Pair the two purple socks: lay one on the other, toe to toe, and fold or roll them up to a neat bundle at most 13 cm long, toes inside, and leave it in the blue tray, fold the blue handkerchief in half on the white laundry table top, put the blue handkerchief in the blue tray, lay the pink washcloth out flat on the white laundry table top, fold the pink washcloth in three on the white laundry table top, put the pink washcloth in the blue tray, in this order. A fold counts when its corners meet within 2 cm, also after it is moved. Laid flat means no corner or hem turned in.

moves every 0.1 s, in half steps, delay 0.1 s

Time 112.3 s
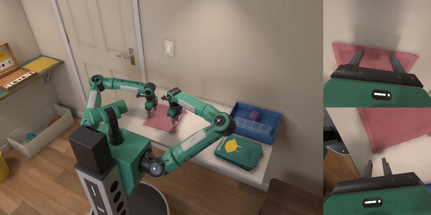C539 R506771548500600500554500584029e563711476 L464793598501600499540501592079e372734615

R483500507500496500500 L445508525e445506500
R483500507500496500500 L443508526
R480500506500496500500 L443508526
R480500506500496500500e488490516 L443508526
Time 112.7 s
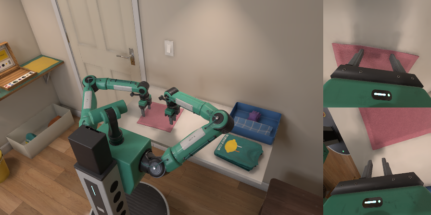C539 R503772550500600500552500586029e561710479 L453793603501600499540500592079e360736614

R481500508500496500500 L443508526
R481498508500496500500 L444504523
R481500508500494500500 L458488516
R482500505 L470466503501500502490
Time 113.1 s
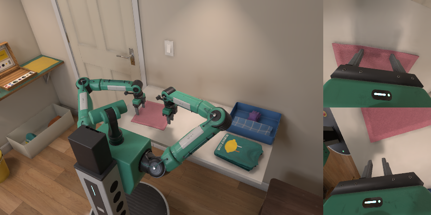C539 R499772552500600500549500587029e559708482 L443793607501600499540500592079e350738613

R484500504500496500500 L477450478e483474486
R483500502500496500500 L477444453503500501480
R482500505500496500500 L471448429
R483500507502496499500 L466456412500500500479
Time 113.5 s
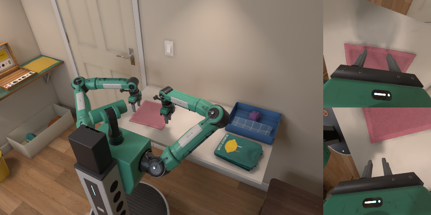C539 R495772553500600500546500589029e557707486 L437783601500600500540500592049e345732610

R483500507502494499500 L464458404e482472483
R482500505 L465460410e485468481
R482500505500496500500 L478476442
R482502505500496500500 L493492479
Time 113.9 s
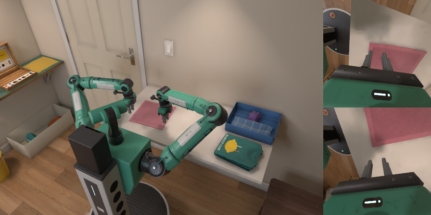C539 R492772555500600500544500590029e555706488 L431775584500600501540499592029e342728606

R483502507500496500500
R485500506501496502500
hold
hold
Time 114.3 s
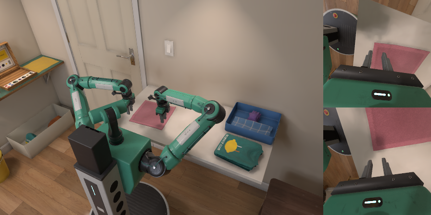C539 R488773556500600500541500591029e554706492 L430774582500600500540500592029e342727606

hold
R499500498 L499498498
hold
R501500497
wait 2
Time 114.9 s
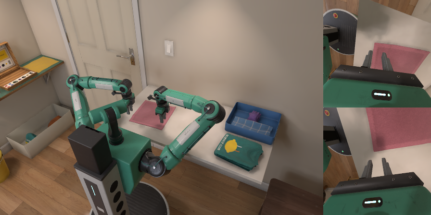C539 R488773556500600500541500591029e554706491 L430774582500600500540500592029e342727606

hold
R481540503502500499500e488500525 L500540496502500499500
R466578509505498497500e482504546 L500578491505500497500
R468580508e483510548 L497580495
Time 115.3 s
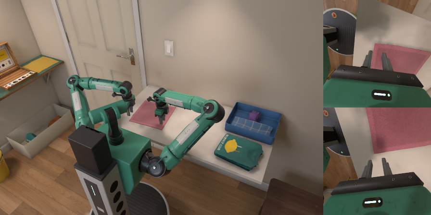C539 R485782557501600502540498592029e552706496 L430782581501600502540498592029e342730607

R480560504 L498560496504500498500
R493544499502500499500 L500544496
R499532498 L500532496
R499518498 L501516497
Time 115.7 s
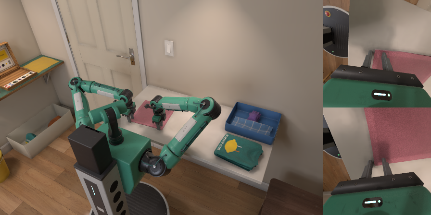C539 R482792558502600503540497592029e550708502 L430793581501600503540496592029e343734609

hold
hold
hold
R500504500500500500492 L500506500498500501493
R502504504498500501485 L502504504498500501485
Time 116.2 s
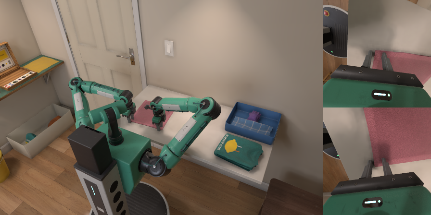C539 R482793558502600504540496592029e550708502 L430793581502600504540496592028e343734609

R503504505 L502504504
R505504504498500501492 L502504504498500501492
R505504504 L503504505
R505504504500500500495 L503504505
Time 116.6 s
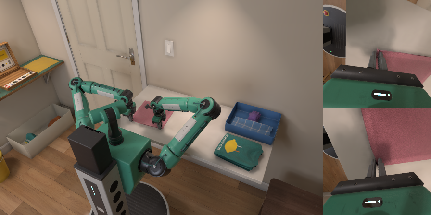C539 R482793560501600503540496592006e550709503 L431793582502600504540496592007e343735610

R506506506 L504504507
R506504506 L504504507
R506504506 L504504507
R506502506498500501500 L504500507498500501500
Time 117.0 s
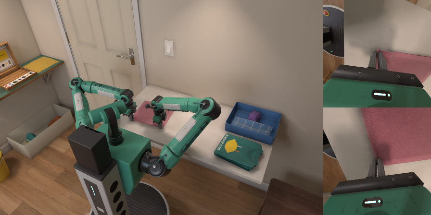C539 R483793561501600504540496592004e551709503 L431793583502600503540496592007e343735610

R506482511492500502500 L506482511493500504500e506494499
R508460519487500505500 L509460518488500507500e510486497
R511450526481500508500 L513450525482500509495
R515452533480500509500 L517452532481500510500
